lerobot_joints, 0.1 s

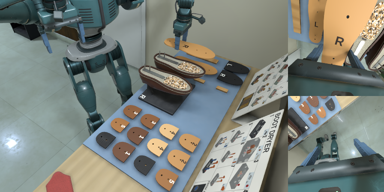R joints 125 58 -91 121 -59 105 -114, 329 -226 389, 0 0 -100, 0 -100 0, 110. L joints 101 79 -99 127 -88 90 -109, 347 322 213, 1 0 -100, 40 -92 0, 79. Torso joints 433. Base. Camera 1035 -387 786, -59 41 -70, 57 82 0
{"right_j1.pos": 125.2, "right_j2.pos": 58.3, "right_j3.pos": -91.2, "right_j4.pos": 120.7, "right_j5.pos": -58.8, "right_j6.pos": 104.6, "right_j7.pos": -113.7, "right_grip.pos": 100, "left_j1.pos": 100.7, "left_j2.pos": 78.8, "left_j3.pos": -99.0, "left_j4.pos": 126.6, "left_j5.pos": -87.7, "left_j6.pos": 89.9, "left_j7.pos": -108.9, "left_grip.pos": 72, "t1.pos": 432.8, "forward.pos": 0.0, "left.pos": 0.0, "turn_left.pos": 0.0}

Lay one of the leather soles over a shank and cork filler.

{"right_j1.pos": 125.3, "right_j2.pos": 58.3, "right_j3.pos": -91.2, "right_j4.pos": 120.6, "right_j5.pos": -58.7, "right_j6.pos": 104.7, "right_j7.pos": -113.7, "right_grip.pos": 100, "left_j1.pos": 102.3, "left_j2.pos": 68.8, "left_j3.pos": -99.3, "left_j4.pos": 125.0, "left_j5.pos": -85.5, "left_j6.pos": 88.9, "left_j7.pos": -100.8, "left_grip.pos": 62, "t1.pos": 432.0, "forward.pos": 0.0, "left.pos": 0.0, "turn_left.pos": 0.0}
